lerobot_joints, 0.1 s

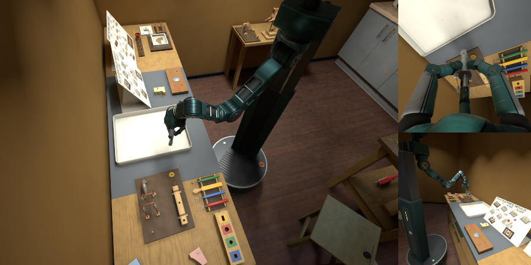R joints 22 43 88 -42 -104 -122, 547 -273 1059, 14 -9 -99, 14 99 -7, 10, tips 0 -13 152, 12 7 152, -12 7 152. Torso joints 729. Base. Camera 959 104 1863, -50 -28 -82, -56 82 6
{"j1.pos": 22.3, "j2.pos": 43.0, "j3.pos": 87.8, "j4.pos": -41.7, "j5.pos": -104.4, "j6.pos": -121.5, "grip.pos": 7, "thumb_x.pos": 0.0, "thumb_y.pos": -13.5, "thumb_z.pos": 151.8, "index_x.pos": 11.8, "index_y.pos": 6.8, "index_z.pos": 152.0, "middle_x.pos": -11.5, "middle_y.pos": 6.7, "middle_z.pos": 151.7, "t1.pos": 729.0, "forward.pos": 0.0, "left.pos": 0.0, "turn_left.pos": 0.0}

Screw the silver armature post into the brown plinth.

{"j1.pos": 22.4, "j2.pos": 43.0, "j3.pos": 87.9, "j4.pos": -41.7, "j5.pos": -104.4, "j6.pos": -121.6, "grip.pos": 0, "thumb_x.pos": 0.0, "thumb_y.pos": -1.7, "thumb_z.pos": 145.6, "index_x.pos": -4.2, "index_y.pos": -2.6, "index_z.pos": 141.9, "middle_x.pos": 2.5, "middle_y.pos": -2.4, "middle_z.pos": 142.7, "t1.pos": 729.0, "forward.pos": 14.5, "left.pos": -0.8, "turn_left.pos": -7.1}
